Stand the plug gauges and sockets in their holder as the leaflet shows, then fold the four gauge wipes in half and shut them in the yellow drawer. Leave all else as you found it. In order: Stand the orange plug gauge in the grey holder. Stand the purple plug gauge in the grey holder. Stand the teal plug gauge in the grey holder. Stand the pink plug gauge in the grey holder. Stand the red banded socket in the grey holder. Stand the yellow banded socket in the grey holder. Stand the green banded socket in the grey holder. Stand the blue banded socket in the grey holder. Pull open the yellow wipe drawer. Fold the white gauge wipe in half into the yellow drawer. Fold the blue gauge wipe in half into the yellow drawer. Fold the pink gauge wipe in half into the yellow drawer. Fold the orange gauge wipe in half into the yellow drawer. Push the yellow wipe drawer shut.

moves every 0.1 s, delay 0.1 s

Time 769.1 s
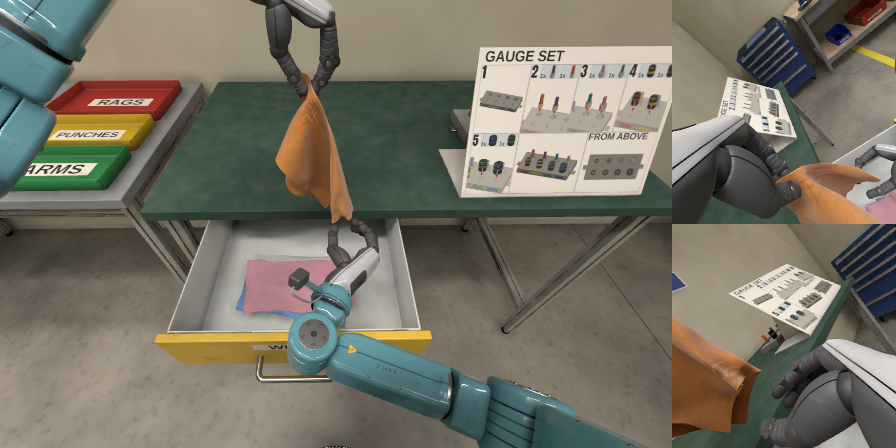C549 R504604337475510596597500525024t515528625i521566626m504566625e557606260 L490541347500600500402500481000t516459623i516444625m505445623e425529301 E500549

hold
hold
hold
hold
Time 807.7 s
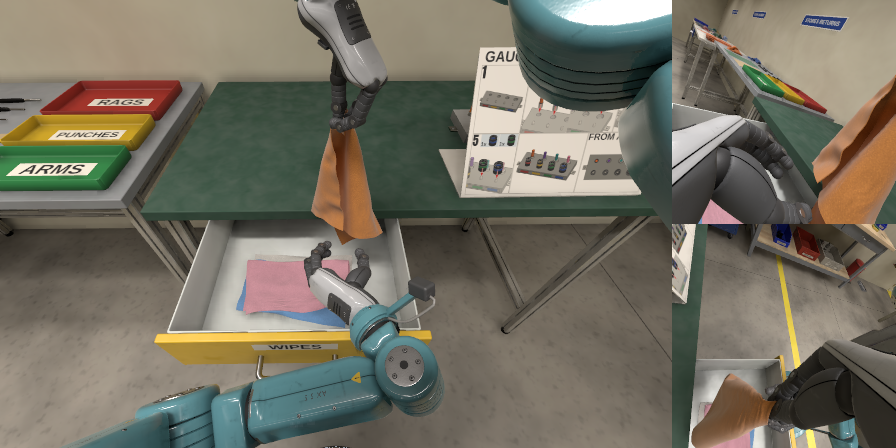C549 R502549341478596520570530435000t514545624i522552626m504545622e533505290 L503599321515533593599500484040t515481624i521426626m504426625e454605258 E500549

hold
hold
hold
hold
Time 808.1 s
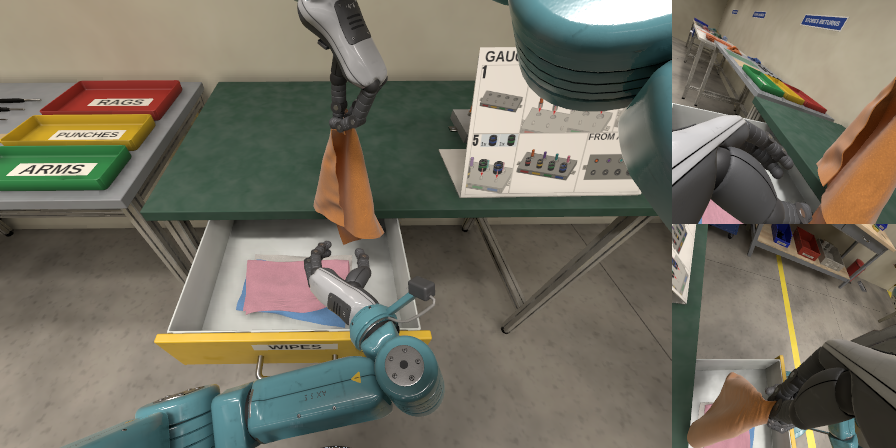C549 R502549341478596520571530436000t514545624i522552626m504545622e533505290 L503599321515533593599500484040t515481624i521426626m504426625e454605258 E500549

hold
hold
hold
hold
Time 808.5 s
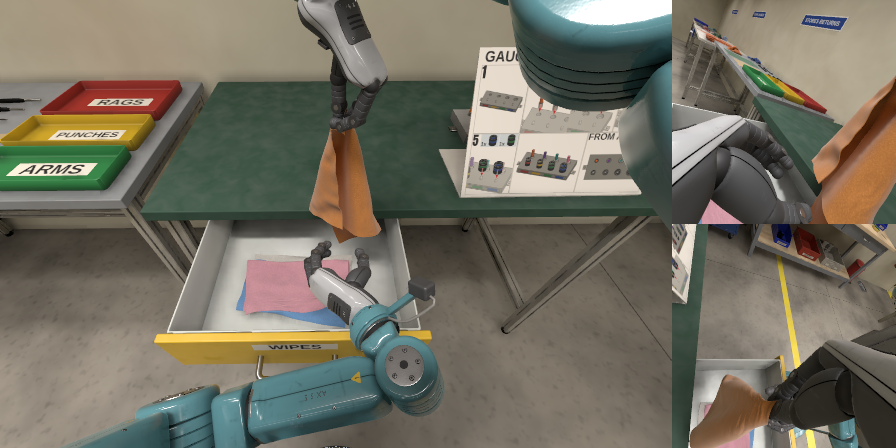C549 R502549341478596520571529436000t514545624i522552626m504545622e533505290 L503599321515533593599500484040t515481624i521426626m504426625e454605258 E500549

hold
hold
hold
hold
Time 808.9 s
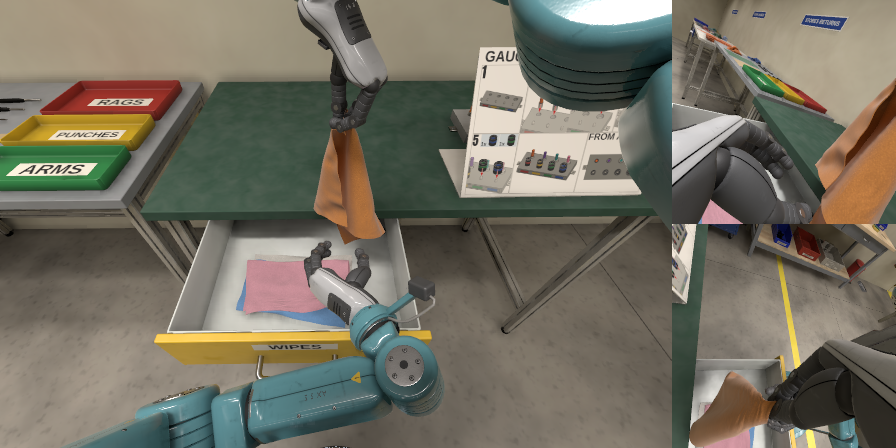C549 R502549341478596520571529436000t514545624i522552626m504545622e533505290 L503599321515533593599500484040t515481624i521426626m504426625e454605258 E500549

hold
hold
hold
hold
